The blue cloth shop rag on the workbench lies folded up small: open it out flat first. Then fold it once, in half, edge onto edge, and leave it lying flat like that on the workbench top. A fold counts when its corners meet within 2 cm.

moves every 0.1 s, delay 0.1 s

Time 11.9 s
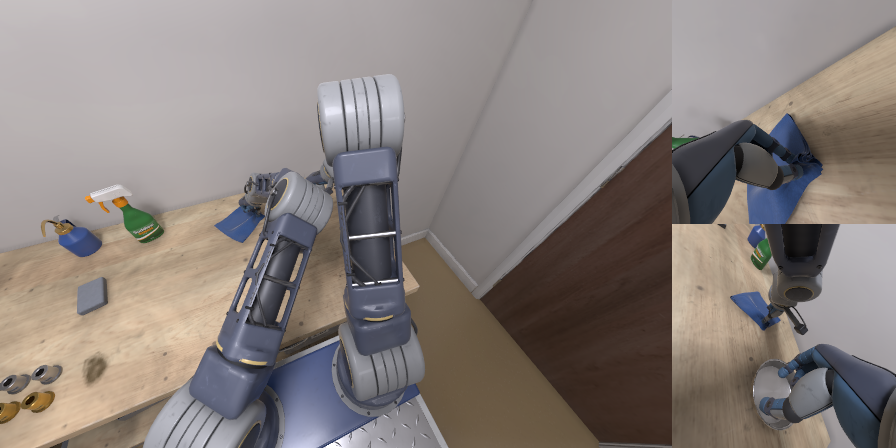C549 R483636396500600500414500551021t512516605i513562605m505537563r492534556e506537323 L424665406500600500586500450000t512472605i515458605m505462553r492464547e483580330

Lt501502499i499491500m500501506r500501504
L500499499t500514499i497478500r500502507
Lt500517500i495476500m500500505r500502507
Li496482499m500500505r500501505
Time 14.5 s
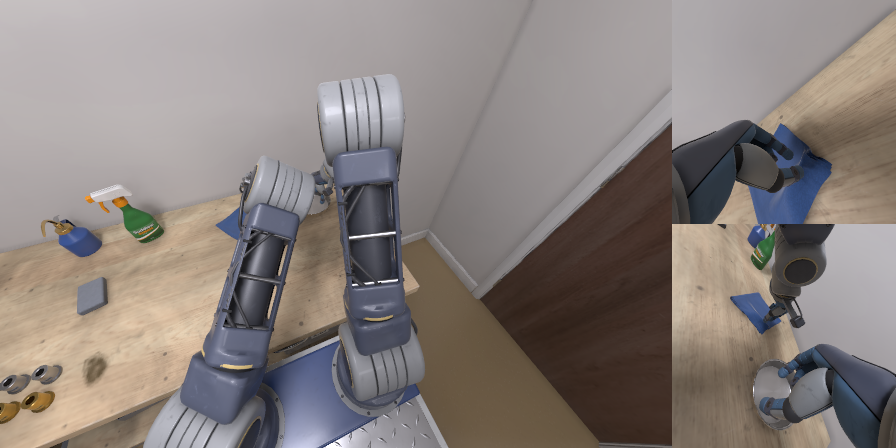C549 R483636396500600500414500551021t512516605i513562605m505537563r492534556e507537323 L427660406500600500565500424002t513473604i514452604m505464562r492466555e473566326

L502499498500518499500t500492498i501507498m500500498r500500498
L502499499500518500500t501487496i502511496m500500497r500500497
L502500499500518500500t502485495i503514494
L502499499501518500500t499506502i498492502m500500502r500500502
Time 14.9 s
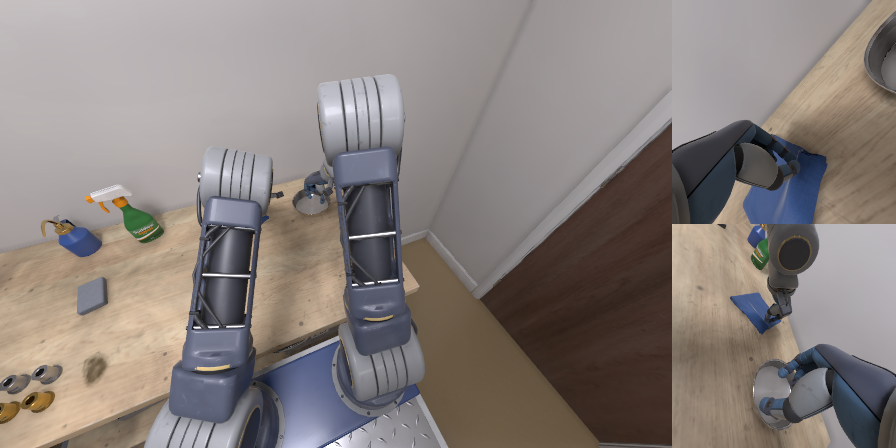C549 R483636396500600500414500551021t512516605i513562605m505537563r492534556e507537324 L428660406500600499542500409000t513465602i517458603m505463559r492466552e457560323

L502499499501518499500t499507502i497491502
L502500499500518499500
L502499499500518500500i498496501
L503499499500518500500i499499501
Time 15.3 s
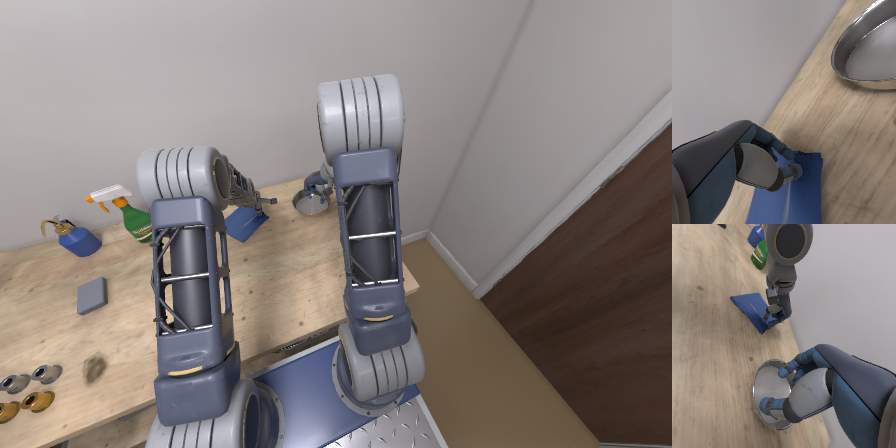C549 R483636396500600500414500551021t512516605i513562605m505537563r492534556e507537324 L429660406500600500515500401003t512472604i514449605m505463562r492466555e440558321

L502499499500518500500
L502500499500518499500
L502500498500518499500
L502499498500518500500
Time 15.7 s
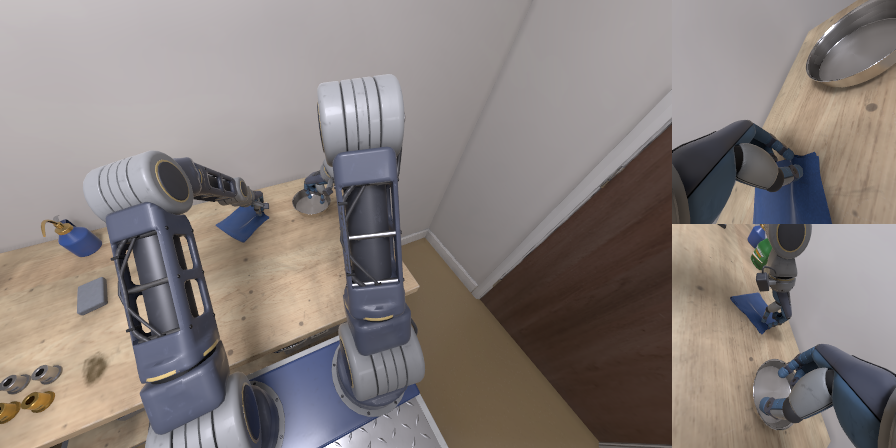C549 R483636396500600500414500551021t512516605i513562605m505537563r492534556e507537324 L430660406500600500488500401003t512472604i513449606m505463562r492466555e423561318

L503500499500518500500
L503500499500518499500
L502500499500518499500
L502499499500518500500
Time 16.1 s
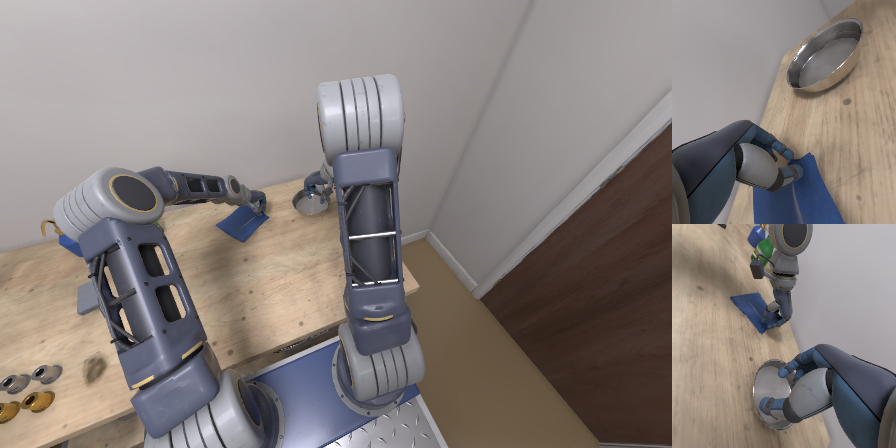C549 R483636396500600500414500551021t512516605i513562605m505537563r492534556e507537323 L431661405500600500461500408003t512472604i513449606m505463562r492466555e410569315

L502500499500518500500
L502500499500516500500
L502500499500513500500
L503501499499510500500
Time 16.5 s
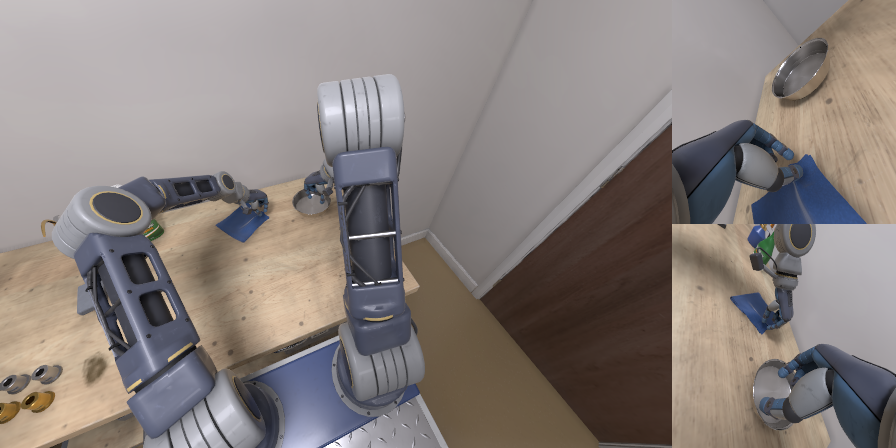C549 R483636396500600500414500551021t512516605i513562605m505537563r492534556e507537323 L431661405500600500440500420003t512472604i513449606m505463562r492466555e403577315

L502503499498508501500
L502504499497509502500
L502505499497510503500
L501504499498507502500
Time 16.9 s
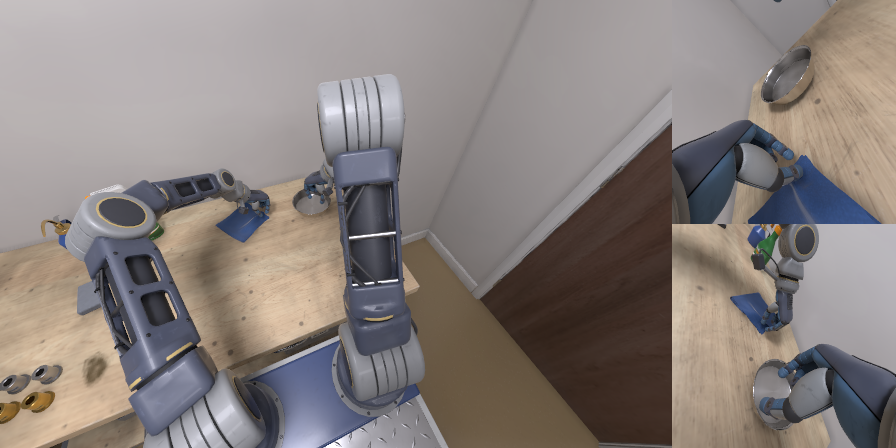C549 R483636396500600500414500551021t512516605i513562605m505537563r492534556e507537323 L432663405497600496430495429003t512472604i513449606m505463562r492466555e403581317

hold
hold
hold
L500503499501500499500
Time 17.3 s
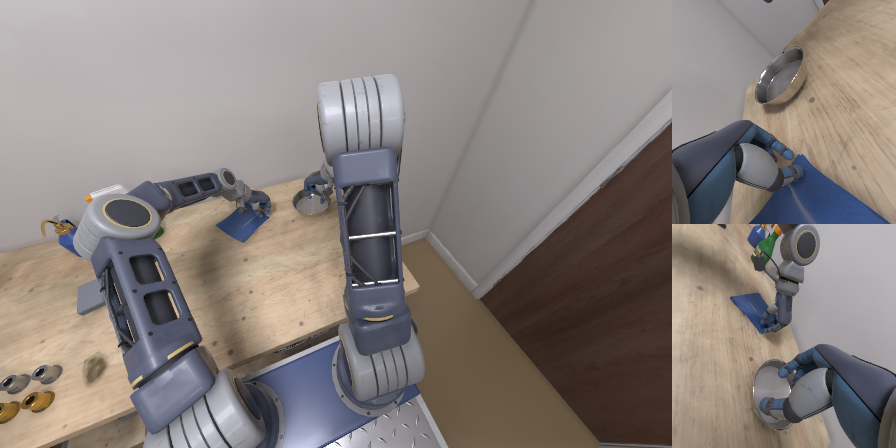C549 R483636396500600500414500551021t512516605i513562605m505537563r492534556e507537323 L432663405496600496428494431003t512472604i513449606m505463562r492466555e403582318

L500508500502500499500
L500509499
L501506499
L500503499
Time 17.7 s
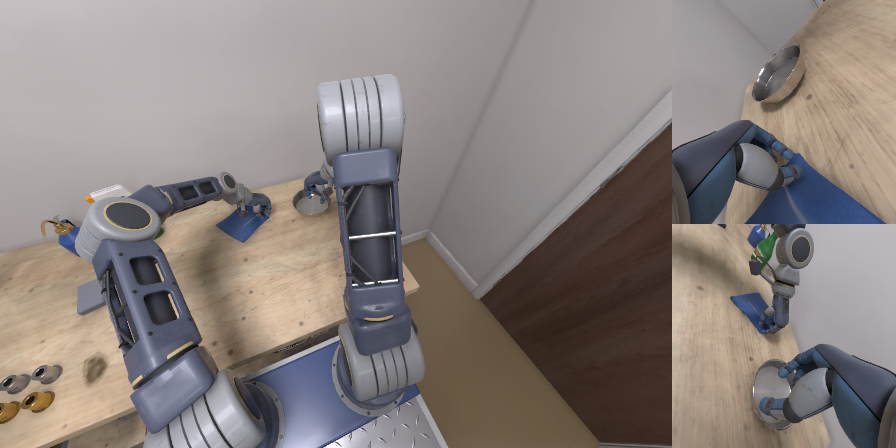C549 R483636396500600500414500551021t512516605i513562605m505537563r492534556e507537323 L432667405497600497428496431003t512472604i513449606m505463562r492466555e402584318

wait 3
L501501499i499500499
hold
L500501499t501500501
Li500499500
Lt501499500
Lt501494498i501505499m500500499r500500499
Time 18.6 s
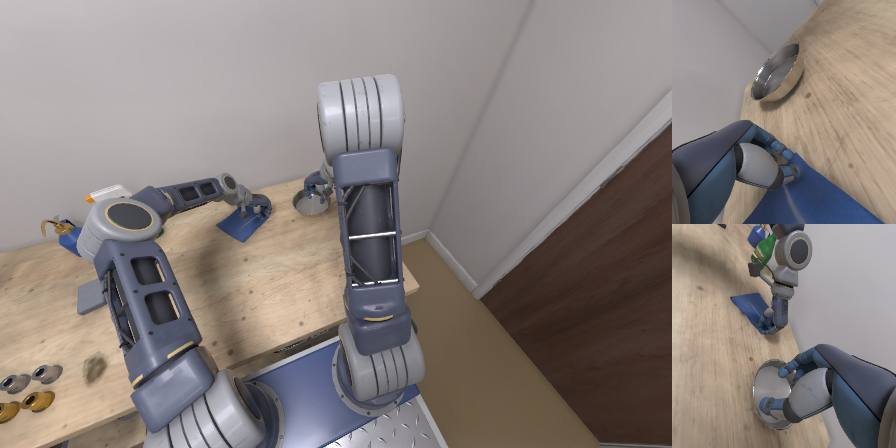C549 R483636396500600500414500551021t512516605i513562605m505537563r492534556e507537324 L432667406497600497428496430003t513472605i513450605m505463562r492466555e402585318

Lt501490497i501509498m500500497r500500497
Lt501493498i501506498m500500498
L500500498500500499500t500497499i500502499r500500499
L499500497501500499500t500502500i500498500m500500501r500500501
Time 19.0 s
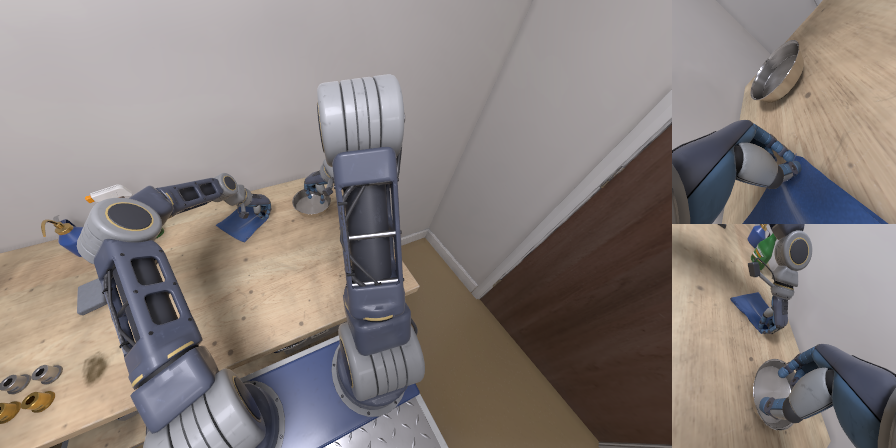C549 R483636396500600500414500551021t512516605i513562605m505537563r492534556e507537324 L432668405497600497428496430000t513468603i514453604m505463560r492466553e402585318

L498500497501500499500t499509501i499492501m500500502r500500503
L498500496501500499500t499508501i499494501
L497500496501500499500t499514501i499487501
L497500496501500499500t500510501i499491501m500500501
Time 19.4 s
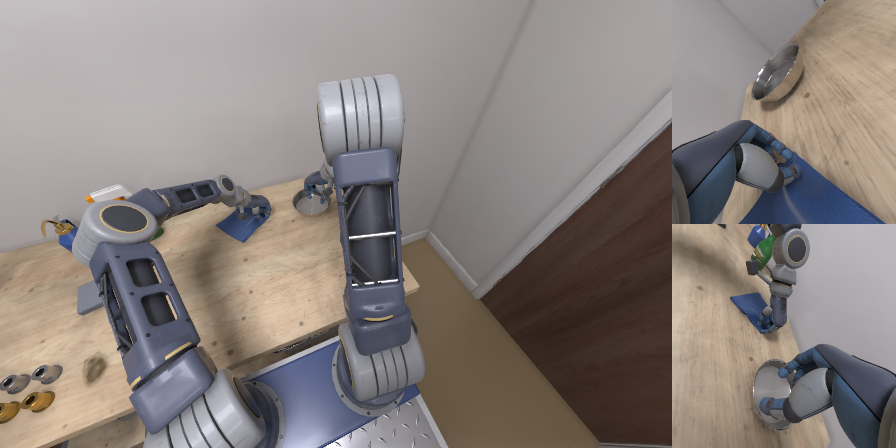C549 R483636396500600500414500551021t512516605i513562605m505537563r492534556e507537324 L431668404499600499428498430006t512474604i513447605m505463562r492466556e400585317

L498500497501500499500t500516501i499486501
L498500497501500499500t500512501i499493501
L497500496t500516500i500495500
L496500496t500511500i500501500
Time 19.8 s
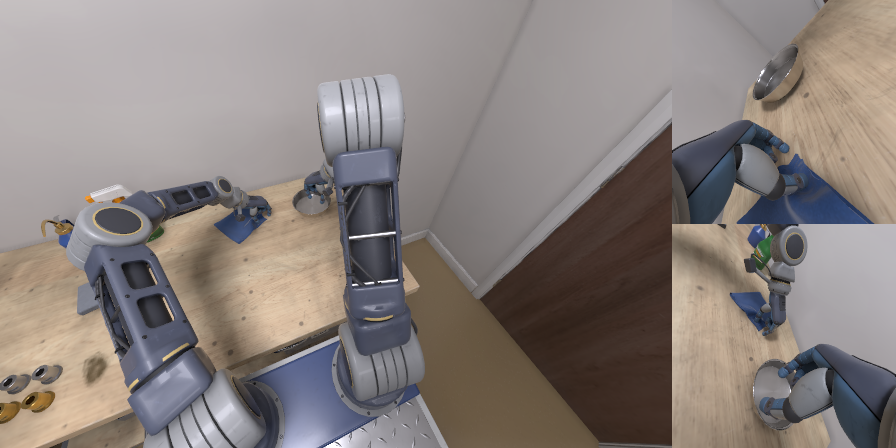C549 R483636396500600500414500551021t512516605i513562605m505537563r492534556e507537324 L430667404500600500428500430025t512487604i512435606m505463562r492466556e398585315

L497500497t501513499i501497500
L498500497501500499500i500497500
L498500497t501505499
Lt500501500
